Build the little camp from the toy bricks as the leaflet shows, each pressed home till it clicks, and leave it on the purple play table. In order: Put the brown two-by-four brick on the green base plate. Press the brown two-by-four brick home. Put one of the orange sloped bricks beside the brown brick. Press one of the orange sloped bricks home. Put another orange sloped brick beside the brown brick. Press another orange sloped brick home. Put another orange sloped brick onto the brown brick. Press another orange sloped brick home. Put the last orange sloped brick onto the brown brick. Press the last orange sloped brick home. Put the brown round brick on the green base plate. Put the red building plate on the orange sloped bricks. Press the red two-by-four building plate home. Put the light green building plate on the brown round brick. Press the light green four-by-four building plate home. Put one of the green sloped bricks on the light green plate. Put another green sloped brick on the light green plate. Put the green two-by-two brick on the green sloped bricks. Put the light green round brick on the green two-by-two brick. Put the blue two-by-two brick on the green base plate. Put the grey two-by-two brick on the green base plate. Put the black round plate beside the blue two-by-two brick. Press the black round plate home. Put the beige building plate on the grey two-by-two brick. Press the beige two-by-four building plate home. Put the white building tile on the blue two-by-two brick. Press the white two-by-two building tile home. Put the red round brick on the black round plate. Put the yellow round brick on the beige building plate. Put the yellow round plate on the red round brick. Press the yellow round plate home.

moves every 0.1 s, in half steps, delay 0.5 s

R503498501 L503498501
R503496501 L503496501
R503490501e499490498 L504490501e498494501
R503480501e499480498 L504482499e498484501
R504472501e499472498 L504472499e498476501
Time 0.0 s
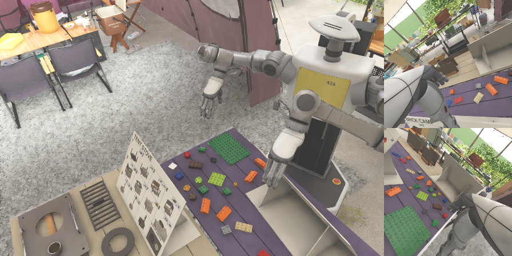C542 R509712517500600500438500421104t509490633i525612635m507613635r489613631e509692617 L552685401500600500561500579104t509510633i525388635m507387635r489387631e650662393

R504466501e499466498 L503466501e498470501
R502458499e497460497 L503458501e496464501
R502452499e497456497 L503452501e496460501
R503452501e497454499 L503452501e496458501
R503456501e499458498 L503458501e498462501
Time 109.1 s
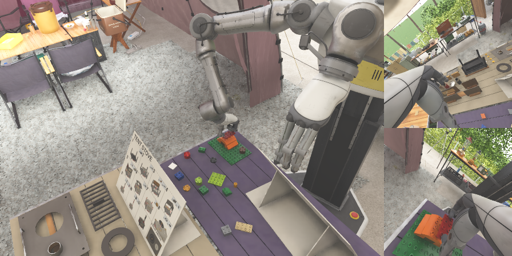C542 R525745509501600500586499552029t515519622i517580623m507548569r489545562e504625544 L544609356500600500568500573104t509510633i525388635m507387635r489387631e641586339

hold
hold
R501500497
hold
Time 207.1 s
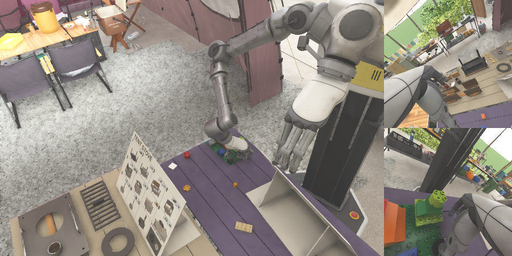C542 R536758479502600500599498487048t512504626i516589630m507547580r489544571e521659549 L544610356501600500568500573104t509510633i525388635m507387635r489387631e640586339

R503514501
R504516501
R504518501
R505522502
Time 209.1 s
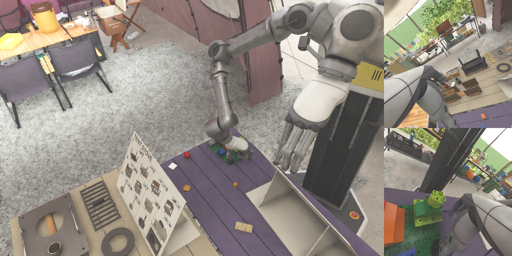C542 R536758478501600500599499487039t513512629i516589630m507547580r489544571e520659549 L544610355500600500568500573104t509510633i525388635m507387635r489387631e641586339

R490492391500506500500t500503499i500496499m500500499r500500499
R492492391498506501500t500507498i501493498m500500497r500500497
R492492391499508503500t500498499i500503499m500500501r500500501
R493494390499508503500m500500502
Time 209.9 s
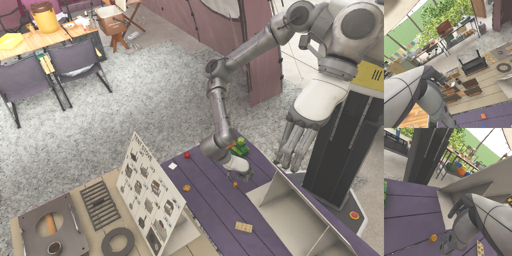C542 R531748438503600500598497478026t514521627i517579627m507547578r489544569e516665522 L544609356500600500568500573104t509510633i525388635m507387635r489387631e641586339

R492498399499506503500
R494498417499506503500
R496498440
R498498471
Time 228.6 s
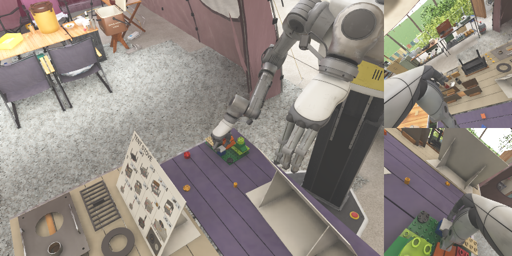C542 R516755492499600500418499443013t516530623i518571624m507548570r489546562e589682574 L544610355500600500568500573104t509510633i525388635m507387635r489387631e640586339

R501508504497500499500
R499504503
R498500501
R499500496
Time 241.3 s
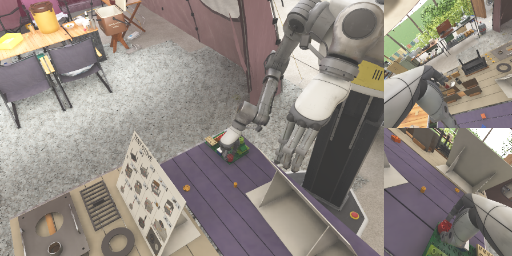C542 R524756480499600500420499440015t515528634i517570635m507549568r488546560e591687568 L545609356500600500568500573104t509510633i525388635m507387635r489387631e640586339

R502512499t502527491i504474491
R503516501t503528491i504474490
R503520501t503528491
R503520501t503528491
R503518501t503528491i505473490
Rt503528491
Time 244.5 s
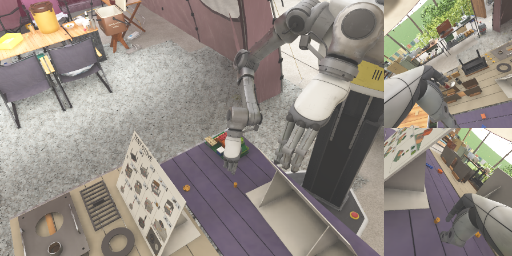C542 R526746453499600499470498405014t515529634i517572635m506547580r489543572e550678561 L544609356500600500568500573104t509510633i525388635m507387635r489387631e641586339

hold
hold
R507516491t500501500i499499500
R513532483t500505499i500497499m500500499r500500499
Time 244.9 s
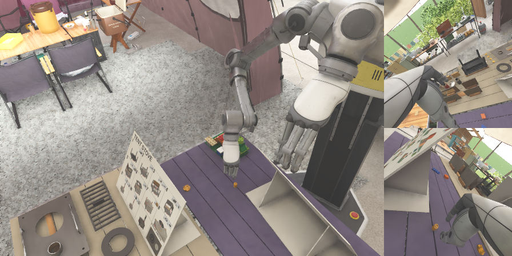C542 R525745447500600498486498401015t515528634i517573635m506547580r489543572e541675557 L544610356500600500568500573104t509510633i525388635m507387635r489387631e641586339

R515542482502500499500t500502500i499500500m501500500
R510542486t500503500i500498500m501500500
R506536494t500508498i501492498m500500498r500500498
R504530499t500500501i500500501m499500500r500500501
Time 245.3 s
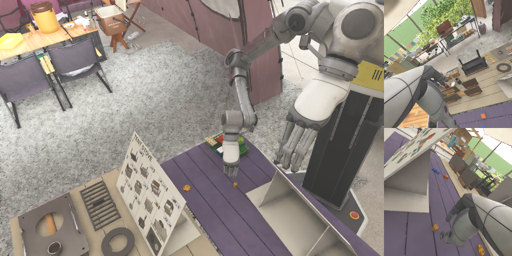C542 R525745447500600498486498401015t515528634i517573635m506547580r489543572e541675557 L544609356500600500568500573104t509510633i525388635m507387635r489387631e641586339

R503522501501500502500t500501501i500500501r500500501
R502514499t500501501i500499501
R502506499t501505500i500495500m500500501
Rt501506500i500495500
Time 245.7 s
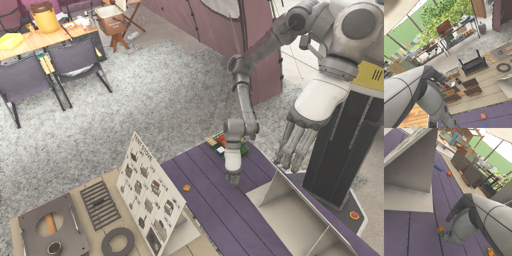C542 R527754444500600499486499401012t515531634i516572635m507547580r489543571e544680552 L545610355500600500568500573104t509510633i525388635m506387635r489387631e641586339

Rt501505500i500495500
Rt500504498i500495498
Rt501511496i502489496m500500497r500500497
Rt502517494i503484494
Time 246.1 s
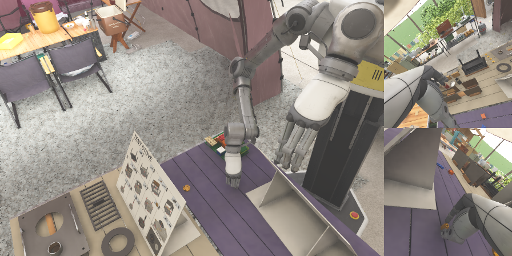C542 R527759443500600499486499401006t516535635i517568636m506547580r489543571e546682550 L544609356500600500568500573104t509510633i525388635m507387635r489387631e641586339

Rt502518494i503484494m500500496r500500497
Rt501517494m500500497r500500497
Rt501517494m500500497r500500497
Rt501517494i502484494m500500497r500500497
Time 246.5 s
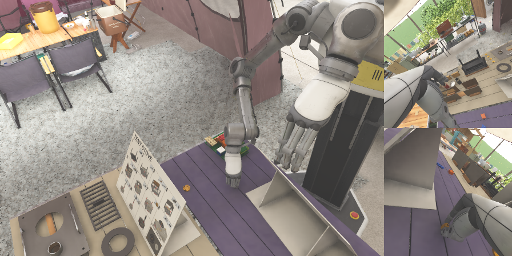C542 R527759443500600499486499401003t516537635i517565636m507547580r489543571e546682550 L545609356500600500568500573104t509510633i525388635m507387635r489387631e641586339

R503496501t501517494m500500497r500501497
R501480504500502500500t501517494m500500497r500501497
R498462511500504500500t502517494m500500497r500501497
R487450536500512500500t501517494m500500497
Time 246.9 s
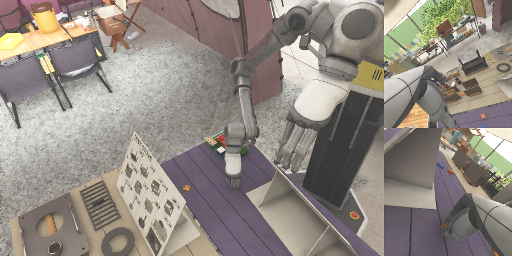C542 R527759443500600499486499401001t517538634i517564635m507547576r489544567e546682550 L544610356500600500568500573104t509510633i525388635m506387635r489387631e641586339

R477450563500522500500t501517494m500500497r500501498
R471454580500528500500t501517494m500501497
R466462590500530500500t501517494r500502499
R462472592500532500500t501517494
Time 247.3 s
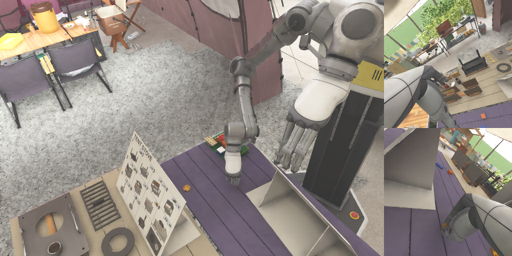C542 R527757444500600499485499401001t517538634i517564635m507548572r489545563e546682551 L544610355500600500568500573104t509510633i525388635m507387635r489387631e641586339

R460480592500534500500t501517494
R461488594501536502500t501517494e546476554
R461492596503536501500t501517494e549478549
R464494597503534501500t501517494
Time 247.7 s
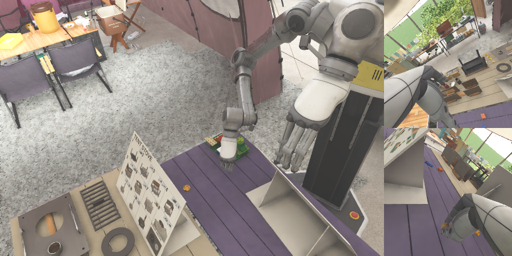C542 R521747457500600499470499405002t517538634i517564635m507548568r489546560e549676562 L545609356500600500568500573104t509510633i525388635m507387635r489387631e641586339

R465496599501534502500t501517494
R465500599501534502500t501517494
R466504597500534500500t501517494
R471510586503530501500t501517494
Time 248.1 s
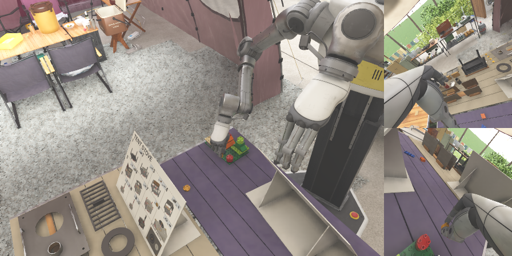C542 R513743477500600498447499415002t517538634i517564635m507549568r489547560e558670576 L544609356500600500568500573104t509510633i525388635m507387635r489387631e641586339

R476518570503524501500t501517494
R487526543501514502500t501517494
R496526518501506502500t501517494
R501518504t501517494
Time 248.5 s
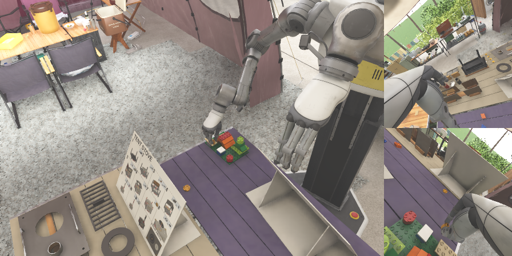C542 R506743495500600499430499428002t517538634i517564635m507549568r489547560e569666585 L545609356500600500568500573104t509510633i525388635m507387635r489387631e641586339

Rt501517494
Rt501517494
Rt501517494
Rt501517494
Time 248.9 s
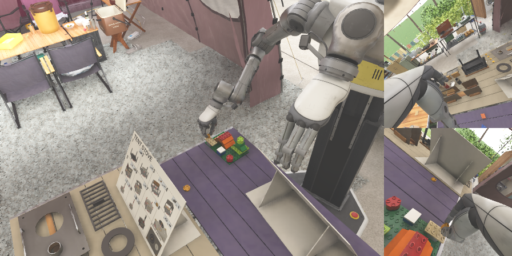C542 R501747510499600499419499441002t517538634i517564635m507549568r489547560e577666587 L544609356500600500568500573104t509510633i525388635m507387635r489387631e641586339

R501500497t501517494
R501504496t501517494
R502508499t501517494
R503508501t501517494
R501504502t501517494
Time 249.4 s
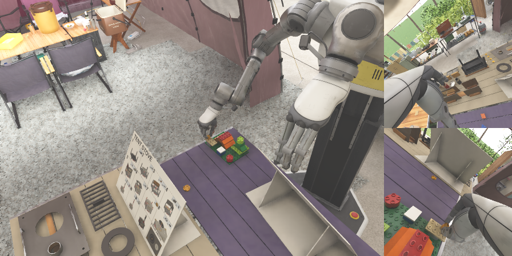C542 R501749510499600499419499442002t517538634i517564635m507549568r489547560e578668586 L544610356500600500568500573104t509510633i525388635m507387635r489387631e641586339

R497500499t501517494
R501500496t501517494
R504500494t501517494
R508500497t501517494
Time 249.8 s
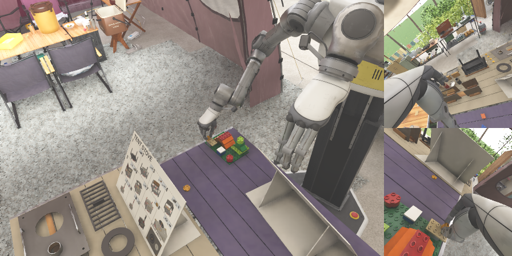C542 R501750510499600499419499442002t517538634i517564635m507549568r489547560e578669585 L544610356500600500568500573104t509510633i525388635m507387635r489387631e641586339

R509500501t500517494
R506500506t500516494
R503500508t500516494
Rt500516494
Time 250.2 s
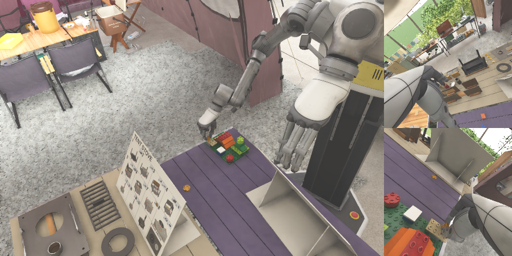C542 R500751509499600499419499442002t517538634i517564635m507549568r489547560e577669585 L544609356500600500568500573104t509510633i525388635m507387635r489387631e641586339

R499500498t500516494i503483494
Rt500516494
Rt500517494
Rt500517494
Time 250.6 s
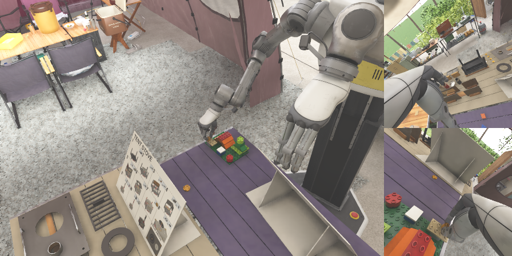C542 R501751509499600499419499442002t517539634i517565635m507549568r489547560e578669585 L544610356500600500568500573104t509510633i525388635m507387635r489387631e641586339

Rt500517494
Rt500520493i503481493
R502502499t501526490i504474489
R502506499t502527489i505474488
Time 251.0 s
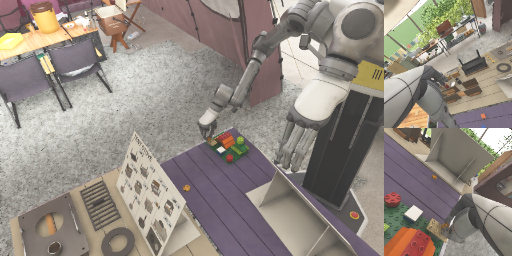C542 R501751510499600499419499442002t517538634i517564635m507549568r489547560e578669585 L545609356500600500568500573104t509510633i525388635m507387635r489387631e641586339

R502510499t501527489i503474488
R502510499t502527489
Rt502527489
Rt502527489
Rt502527489
R503506501t502528489
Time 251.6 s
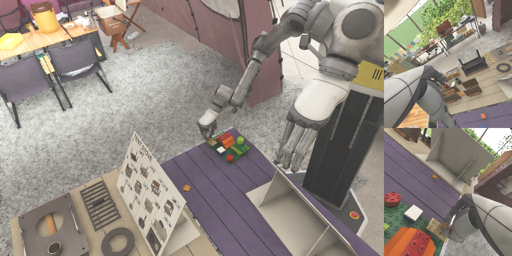C542 R501752510499600499419499442001t517539634i518564635m507549568r489547560e578670584 L545609356500600500568500573104t509510633i525388635m507387635r489387631e641586339

Rt501521492i502481492
R503502501t500507498i500493498
R503498501t500499500i501500500
Ri501500500
R503496501i501500500
R503484501t500499500i500501500
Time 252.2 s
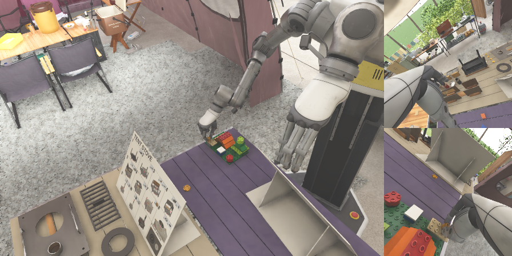C542 R501752510499600499419499442001t517538634i518563635m507549568r489547560e578670584 L545610356500600500568500573104t509510633i525388635m507387635r489387631e640586339

R502470499t500497500i500502500
R502462499i500502499
R502458499t499497500i499502500m500499504r500499503
R502454499m500499506r500497506
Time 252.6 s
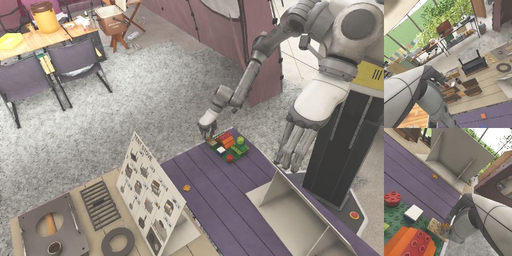C542 R501752510499600499419499442004t516536634i518565635m507549568r489547560e578670584 L544610356500600500568500573104t509510633i525388635m507387635r489387631e640586339

R502454499m500500506r500497507
R503470501i499500500m500497505r500498507
Rm500498505
Ri499500500r500500503
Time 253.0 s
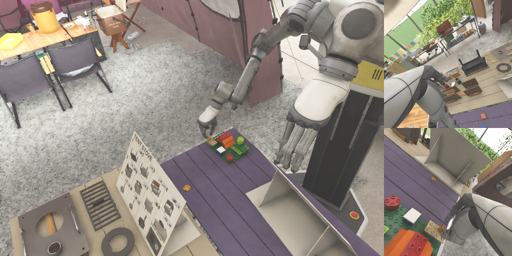C542 R501746510499600499419499442008t516534634i518567635m507548568r489547560e577667586 L545609356500600500568500573104t509510633i525388635m507387635r489387631e641586339

hold
Rm500501502
Rt499495501i499506501
Rt497483503i499520503
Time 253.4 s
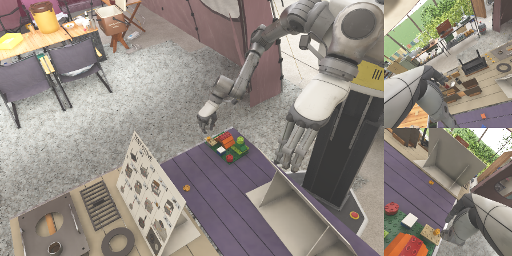C542 R501739510499600499419499442009t516532634i517569635m507546575r489543569e576663589 L544609356500600500568500573104t509510633i525388635m507387635r489387631e641586339

Rt495469501i499532501m500501501
Rt495466497i501533497
Rt496475496i501522496
hold
hold
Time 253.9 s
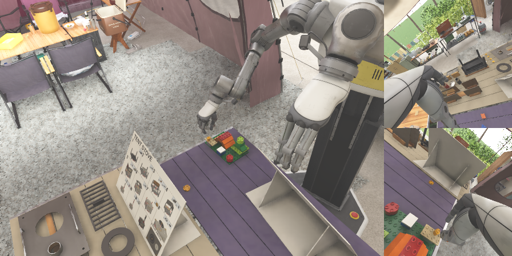C542 R501739510499600499419499442014t515529635i516573636m507546579r489544571e576663589 L544610356500600500568500573104t509510633i525388635m507387635r489387631e641586339

hold
R495500480500508500500t500504501i500498501
R488502460500518500500t501507501i500495501
R480506437500526500500t502510501i500492501e494574434
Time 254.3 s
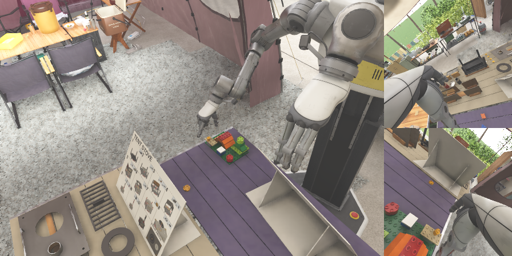C542 R501739510499600499419499442067t509494634i516609635m507547580r489544571e576663589 L544610356500600500568500573104t509510633i525388635m507387635r489387631e641586339

R477508421501530502500t502510500i500491500e491586414
R472510414501534502500t502509500i500491500e489590396
R472510412501536502500t502509497i500491499e489586383
R471510411501536502500t502509494i500490496e487576377
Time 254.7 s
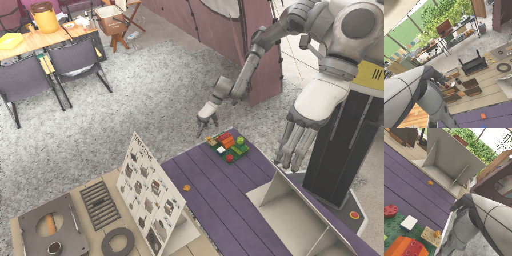C542 R500739507499600499417499445070t509492634i516611635m507547580r489544571e576664588 L545609356500600500568500573104t509510633i525388635m507387635r489387631e641586339

R473510410501536502500t503510491i500490492e483564372
R471510411501536502500t502510491i500490490e481552371
R471510411501536502500t501504495i500496495e478542370
R471510411501536502500t500502497i500496496e475532369
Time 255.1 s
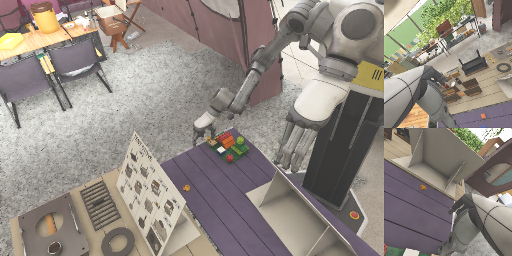C542 R495741493499600499407499462053t511504634i516600635m507547580r489544571e575681571 L544610355500600500568500573104t509510633i525388635m507387635r489387631e641586339

R472510412501536502500e474520369
R472508414501536502500t500501499e472510372
R474508418501534502500t500501502i500499500e471500381
R479506433501526502500t500502502i501496499m500500499
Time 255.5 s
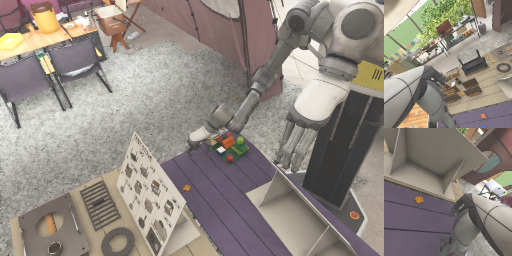C542 R487744472498600500400498491031t514518624i516584626m507547580r489544571e571695546 L544609356500600500568500573104t509510633i525388635m507387635r489387631e641586339

R486504454501520502500t500501500i500499500m499500500
R494500477t500501499i500498500
Rt500505498i500495499m500500498r500500498
Rt500500499i500502500m500500501r500500501
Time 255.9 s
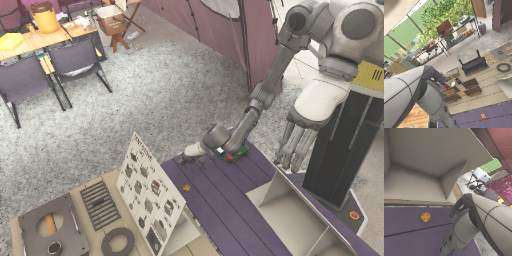C542 R480747454498600500402498518029t514519622i517581623m507547580r489544571e566700519 L544610355500600500568500573104t509510633i525388635m507387635r489387631e641586339

Rr500500501
hold
hold
R501500502
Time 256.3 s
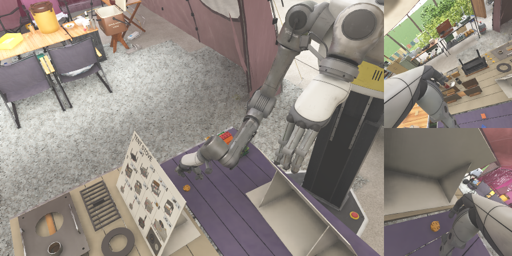C542 R477748445497600501404497529026t515520623i517579623m506547580r489544571e562699504 L545610355500600500568500573104t509510633i525388635m507387635r489387631e641586339

R499500503
hold
hold
hold
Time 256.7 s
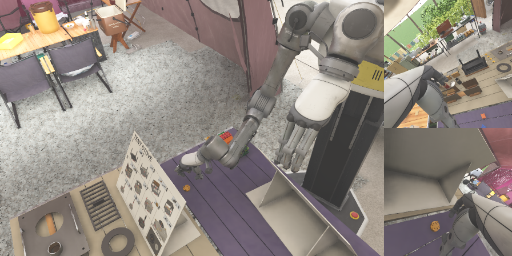C542 R477748445497600501404497529027t515520622i517581623m506547580r489544571e562699504 L545609355500600500568500573104t509510633i525388635m507387635r489387631e641586339

R495518498499500498500t500501500i500499500
R485538493t500504500i500496500m500500498r500500498
R482550491499500498500t500501500i500500501m501500500r499500500
R482550491499500498500t500503500i500498500m500500499r500500499
R490544497t500499500i500501500m500500501r500500501
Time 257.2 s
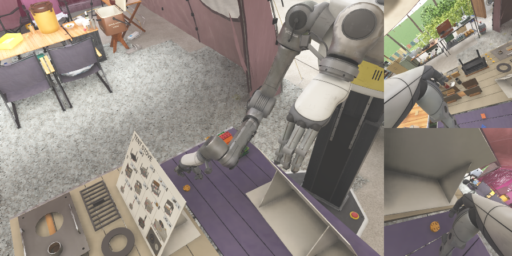C542 R477748445497600501404497529027t515520622i517581623m506547581r489544571e562699504 L545610355500600500568500573104t509510633i525388635m507387635r489387631e641586339

R497534499t500501500i500498500
R503524501498500501500t501504500i501495500
R503516501t501508500i501492500
R503508501t501504500i501495500
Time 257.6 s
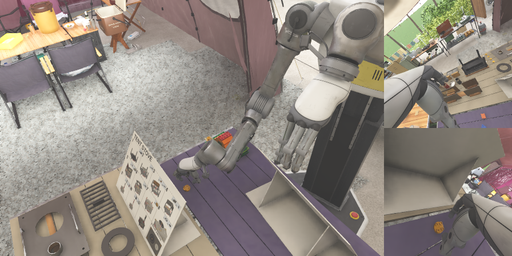C542 R474755444499600501404498529024t515523622i517579623m507547580r489544570e560698501 L545610355500600500568500573104t509510633i525388635m507387635r489387631e641586339

Rt500501500i500495500
Rt500502499i500498499m500500499
Rt500505499i500496498m500500497r500500497
Rt500505499m500500496
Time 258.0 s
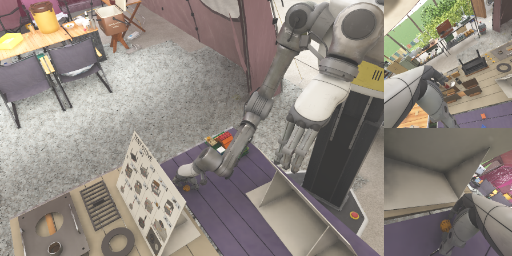C542 R473763443500600501404499529022t515524622i517577623m507547580r489544571e559697499 L545610355500600500568500573104t509510633i525388635m507387635r489387631e641586339

Rt500505499r500500497
Rt500504499i501496499m500500497r500500497
Rt500504499m500500497r500500497
Rm500500497r500500497
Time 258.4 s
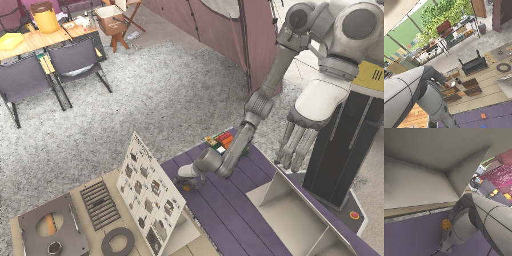C542 R473764443499600500404499529016t516527622i518573623m507547580r489544571e559697498 L545610355500600500568500573104t509510633i525388635m507387635r489387631e641586339

Rt500504500m500500497r500501497
hold
Rm500501497r500501498
hold
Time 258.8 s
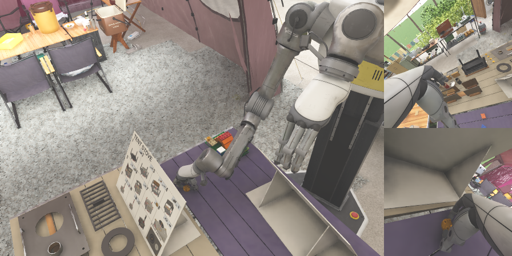C542 R473764443499600500404499529015t516528622i518573623m507547576r489544567e559697498 L545610355500600500568500573104t509510633i525388635m507387635r489387631e641586339

hold
R503478503
R510458509
R531450529500498500500e521510541
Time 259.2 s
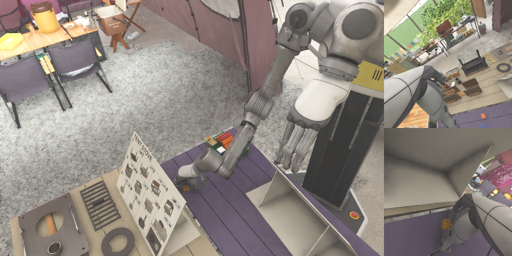C542 R473764443499600500404499529015t516528622i518573623m507547572r489544563e559697499 L545610355500600500568500573104t509510633i525388635m507387635r489387631e641586339

R553452549500494500500
R569460565500492500500
R576468571500492500500
R579476570502492499500e564510579
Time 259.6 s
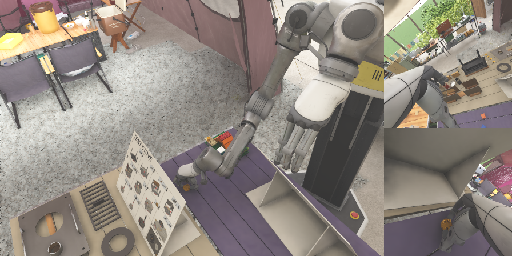C542 R473762444499600500404499529016t516528622i518573623m507548570r489545562e559697499 L544610355500600500568500573104t509510633i525388635m507387635r489387631e641586339

R583482567502492499500e564504579
R588486563500492500500e570500573
R593488559499494498500e574498567
R595490554499494498500e577492562
